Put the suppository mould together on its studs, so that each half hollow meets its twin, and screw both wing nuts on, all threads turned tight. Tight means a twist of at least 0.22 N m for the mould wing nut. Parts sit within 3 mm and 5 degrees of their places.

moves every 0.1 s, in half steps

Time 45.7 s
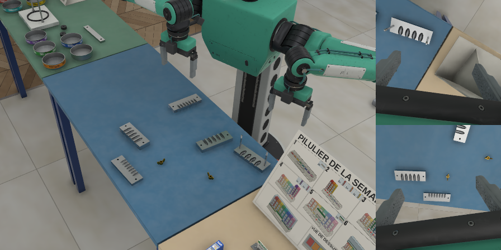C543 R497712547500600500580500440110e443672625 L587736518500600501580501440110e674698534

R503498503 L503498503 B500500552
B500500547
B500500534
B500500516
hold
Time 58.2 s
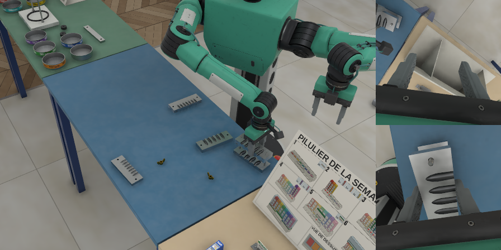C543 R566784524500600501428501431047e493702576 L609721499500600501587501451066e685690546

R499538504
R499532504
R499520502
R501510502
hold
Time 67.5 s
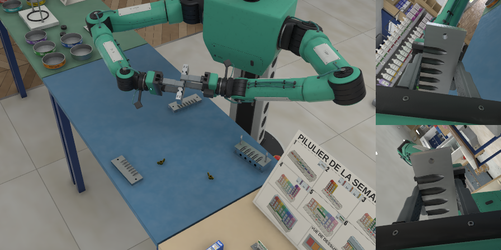C543 R499740561598500479510588547047e409732659 L497738568402499521509588547047e624699515

R502498501500500500518
hold
L501498502
hold
R491498505 L510500499501500496500e509490504
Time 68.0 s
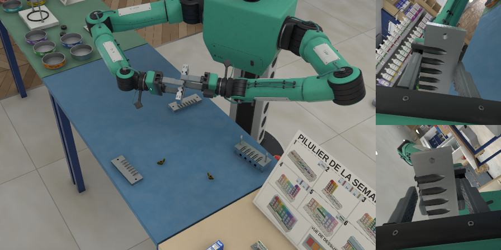C543 R499740561598500479510588547065e409732659 L497738568402500521510588547047e624699515

R473498508 L525504493501500489500e526480509
R446496499 L542516473502500472500e553454518
R419494478 L560536447503498447500e568418534
R417494466 L573550429504496430500
R439494468 L578558419505492424500
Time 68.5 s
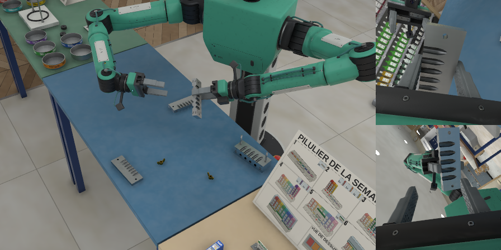C543 R481740556598500479510588547065e409731660 L512748555411540520544574551047e638682522

R465494481 L579558414502488420500e492370565
R488496493 L581558414499486419500e469394557
L582556409497482418500e461432537
L585554406495480420500e454468514
L584552404491478421500e446492495
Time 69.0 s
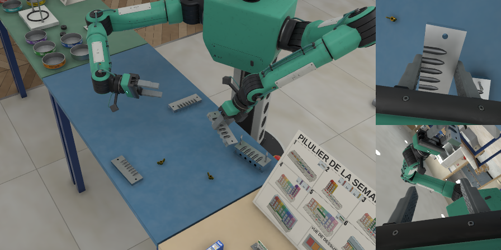C543 R478739555598500479510588547065e409731659 L534764530460591509575527560047e633660534

L580550412491478426500e438510481
L566538426490482438500e443520477
R501498502 L546524449491488457500e458522479
L526512474495494474500e475520485
L510504491
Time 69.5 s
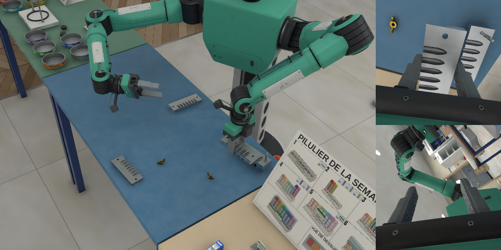C543 R478739555598500479510588547065e409731659 L547772516500600501573499569047e622664529

L502500499498500499500
hold
hold
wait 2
R506498500
hold
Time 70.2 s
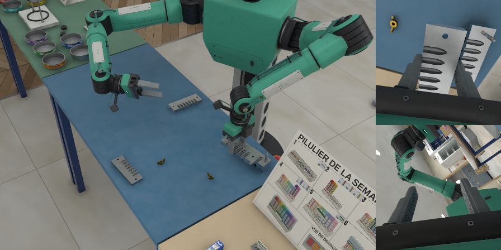C543 R478739554598500479510588547065e409731658 L547772515500600500573500569047e622664529

L502496501
hold
hold
L512498511e515512494
L523500520e534524488
L536502529e550534487
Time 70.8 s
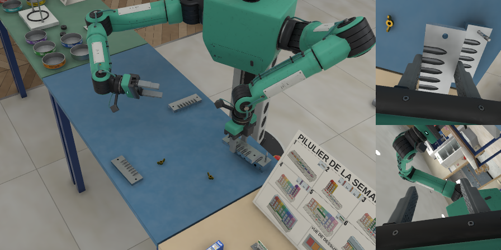C543 R478739554598500479510588547065e409731658 L549772518500600500573500568047e626666528

L544502537500498500500e561540486
L547502540e568546489
L545502539e564548490
L537502533e554546491
R500498500 L528500523e540540493
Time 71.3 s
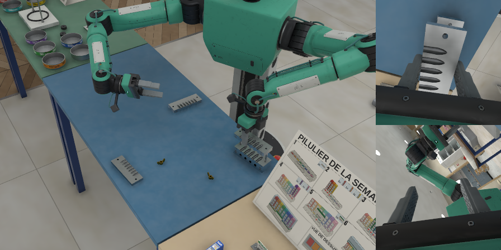C543 R479739554598500479510588547065e409731658 L560773527500600500572500569047e643678526

L517506514e523530493
L506508505e506524492
L501506502e502522491
L499504502e502522491
L501504502e504520493
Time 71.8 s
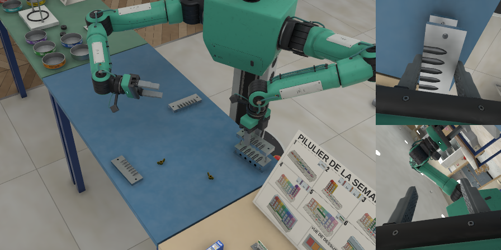C543 R478739554598500479510588547065e409731658 L562776529500600501572499569047e647685524

L502504501e502520493
L502504501e502520493
L502506501e500520494
hold
hold
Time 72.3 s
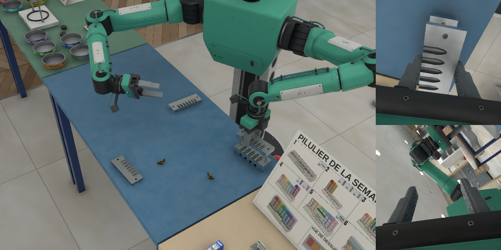C543 R478739554598500479510588547065e409731658 L562776529500600500572500569047e649689523

hold
R502498501 L502500501
L502494499
L500496500
L501498502
L501500504
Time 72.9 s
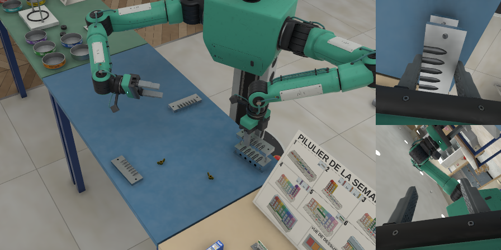C543 R479739554598500479510588547065e409731658 L562776529500600501572499569047e648689523

hold
L501500502
L500500500
L502500499
hold
L504500501
L503500503
hold
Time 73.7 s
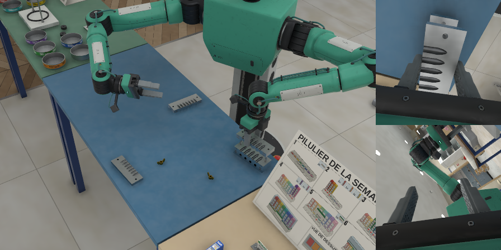C543 R479739554598500479510588547065e409731658 L562776529500600500572500569047e649689523

L501502502
L501504502
L501506502
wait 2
L501500502
L501494502
L500496500
L501498502
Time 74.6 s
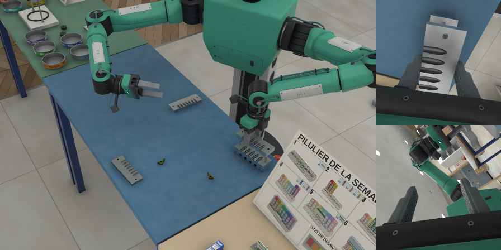C543 R479739554598500479510588547065e409731658 L562776529501600501572499569047e648689523

L499500504
hold
L498500501
L499498496
L503496497
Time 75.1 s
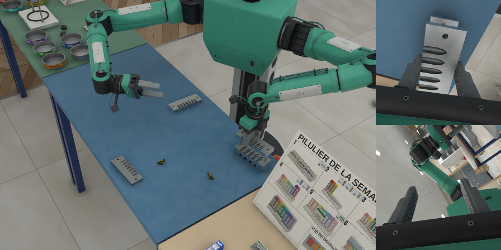C543 R479739554598500479510588547065e409731658 L561776529501600501572499569047e648689522

L506496500
hold
L504498505
L501498504
L501498502
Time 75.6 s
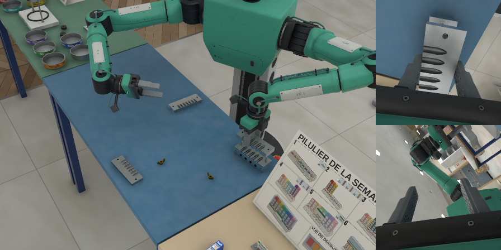C543 R479739554598500479510588547065e409731658 L562776529500600500572500569047e649689523

L501500502
L501502502
hold
hold
hold
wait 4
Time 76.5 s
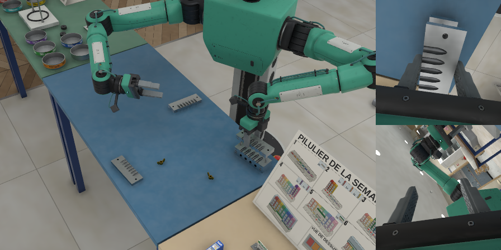C543 R479739554598500479510588547065e409731658 L562777529500600500572499569047e648690522

L500502500503498497500
L499508498505498494500
L502510499
L502506499
L503502503
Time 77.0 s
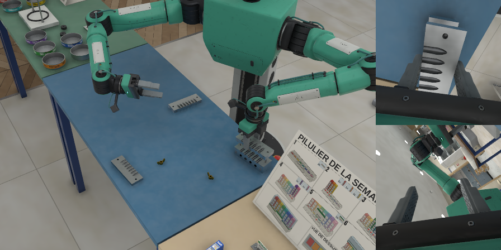C543 R479739554598500479510588547065e409731658 L561779528503600503572496569047e646691522

L506500505499500502500
L506498505493500506500
L503498503490500509500
L499498502
L498498501500500500500
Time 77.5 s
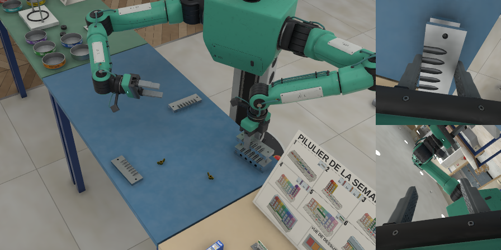C543 R479739554598500479510588547065e409731658 L562780529498600498572503569047e649691522

L498498501505500494500e478492496
L499496502510500491500
L499496504
L502496506
L503498503497500503500
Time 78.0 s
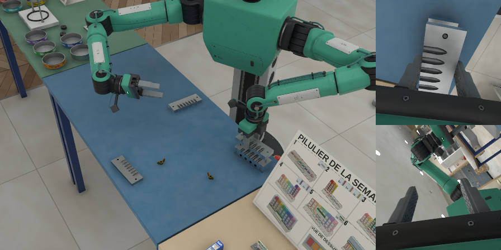C543 R479739554598500479510588547065e409731658 L561780529502600503572497569047e646690522

L502498501495500504500
L502498499497500503500
L502500499
hold
L501502502
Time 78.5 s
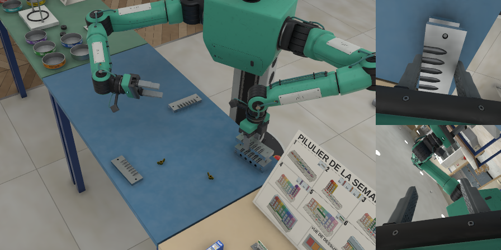C543 R479739554598500479510588547065e409731658 L562780529500600501572499569047e647691522

hold
hold
L502496501498500501500
hold
L501496502
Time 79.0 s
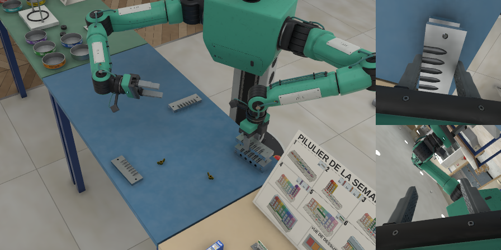C543 R479739554598500479510588547065e409731658 L562781529500600500572500569047e648691522

L501498502
L501506502
L501518502
L502526501
L502530501e495524491
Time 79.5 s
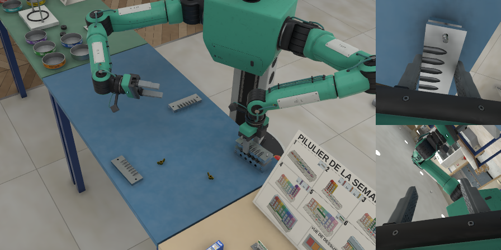C543 R479739554598500479510588547065e409731658 L562786529500600500572500569047e646693521

L501522502e495530491
L501512502e502526493
hold
L502498501
hold
hold
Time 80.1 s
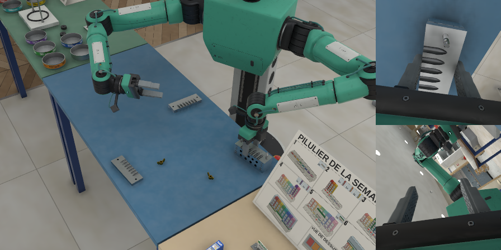C543 R479739554598500479510588547065e409731658 L562788529500600500572500569047e647698520

L501498502500500500516
hold
hold
hold
L502488501
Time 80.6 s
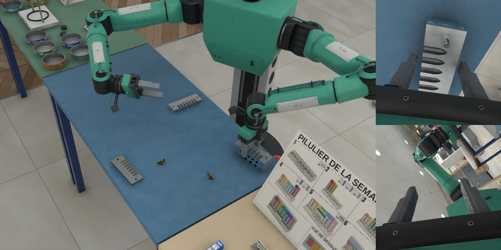C543 R479739554598500479510588547065e409731658 L562788529500600500572500569063e647698520

L502472501
L489460520500512500500
L467454549500534500500
L448462578500552500500e428472488
L435478598500562500500e402472485
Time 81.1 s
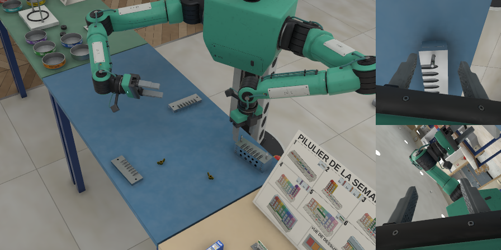C543 R479739554598500479510588547065e409731658 L553779541500600500589500546063e640692519

L427492607500566500500
L428500609500566500500
L428502611500564500500
L428504611500564500500e363500503
L428508609502566501500e361502516
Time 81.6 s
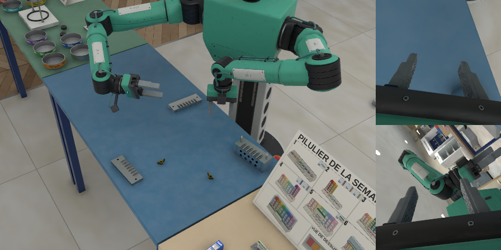C543 R478739554598500479510588547065e409731658 L533779570501600499599499485063e605689518

L428510609502566501500
L430510608501566502500
L430510608501564502500
L431510606500564500500
L434512603500562500500e386524559
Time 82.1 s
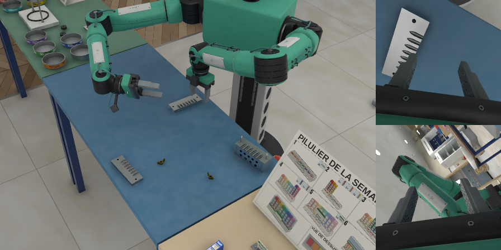C543 R478739554598500479510588547065e409731658 L514782599501600499572499430063e567693529

L446510585502550501500e413520553
L463506559502536501500
L482502530501520502500
L495500512
hold
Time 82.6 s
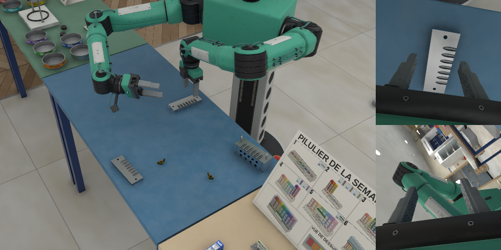C543 R478739554598500479510588547065e409731658 L506784611500600500554500416063e553696538

hold
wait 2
L502500499
L504502499
L504500499
hold
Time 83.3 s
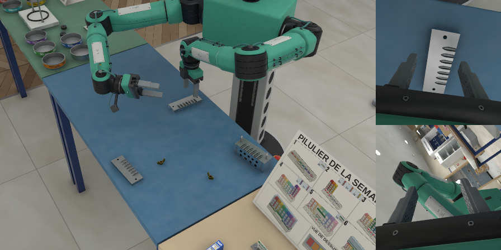C543 R478739554598500479510588547065e409731658 L506784610500600500554500416063e553696538

hold
hold
L499508496
L495518491
L492532488
L490540486
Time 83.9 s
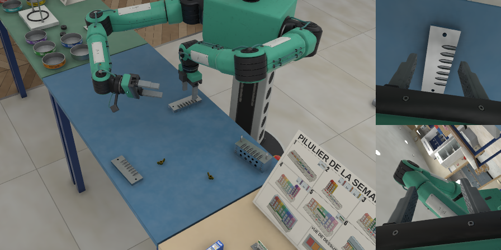C543 R478739554598500479510588547065e409731658 L505788608500600500554500416063e553699537

L493538490
L496532495
L502526499
L502520499500500500500
hold
